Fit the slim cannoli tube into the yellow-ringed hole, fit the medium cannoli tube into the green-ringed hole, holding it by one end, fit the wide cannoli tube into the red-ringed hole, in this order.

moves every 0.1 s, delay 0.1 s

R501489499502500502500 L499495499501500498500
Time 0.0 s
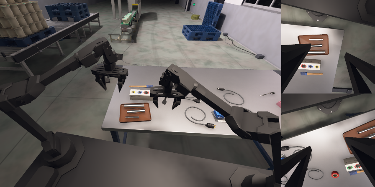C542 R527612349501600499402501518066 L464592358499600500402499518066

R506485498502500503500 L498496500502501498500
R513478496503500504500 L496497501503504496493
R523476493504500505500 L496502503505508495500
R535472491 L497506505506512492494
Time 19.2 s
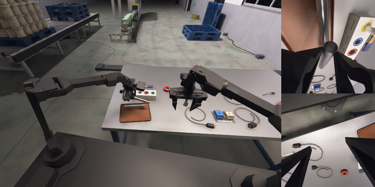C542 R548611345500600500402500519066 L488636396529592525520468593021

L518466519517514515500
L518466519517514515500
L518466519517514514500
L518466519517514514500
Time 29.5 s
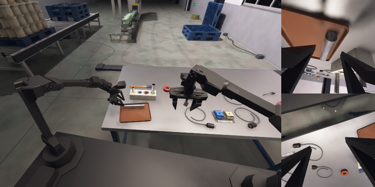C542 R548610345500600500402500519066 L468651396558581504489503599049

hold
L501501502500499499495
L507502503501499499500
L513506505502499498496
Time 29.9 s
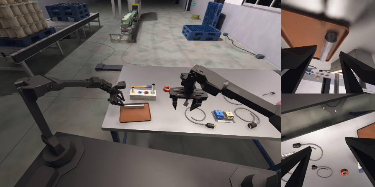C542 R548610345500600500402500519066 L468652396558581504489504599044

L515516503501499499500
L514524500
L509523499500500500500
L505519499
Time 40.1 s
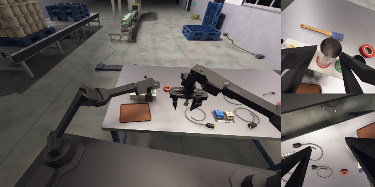C542 R548610345499600500402499519066 L507637424496569572600498507043

hold
L500494501
hold
hold
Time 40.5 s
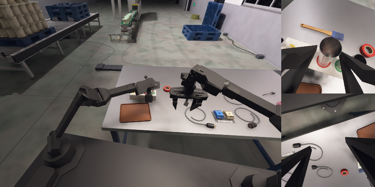C542 R548610345499600500402499519066 L507637424496569572600498507043

L500491500
L500475496502501498500
L500456489504501497500
L501438481505501495500
L502421474
L501413469505501493500
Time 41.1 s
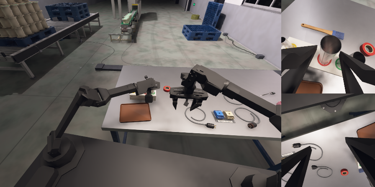C542 R548610345499600500402499519066 L507634421496569572600499507043

L500416468
L500424471
L499434477504500494500
L498446484
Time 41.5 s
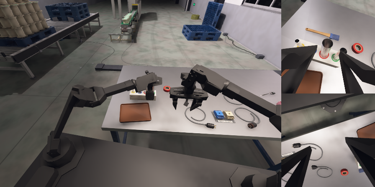C542 R548610345499600500402499519066 L508619413496568573600499506043

hold
L496462495504500494500
hold
L496466498
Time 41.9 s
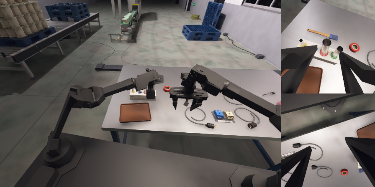C542 R548610345499600500402499519066 L508615410496568573600499506043

hold
hold
hold
hold
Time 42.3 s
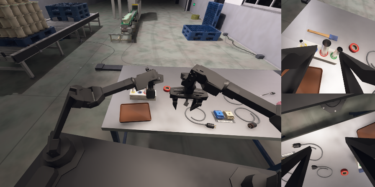C542 R548610345499600500402499519066 L508614410497568574600498506043

hold
hold
hold
hold
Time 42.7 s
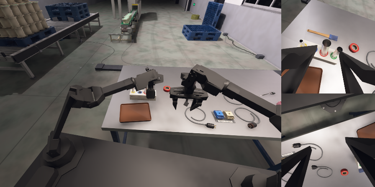C542 R548610345499600500402499519066 L508614410497568574600498506043

hold
hold
hold
hold
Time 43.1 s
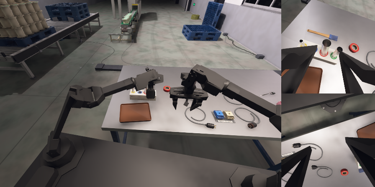C542 R548610345499600500402499519066 L508614410497568574600498506043

done
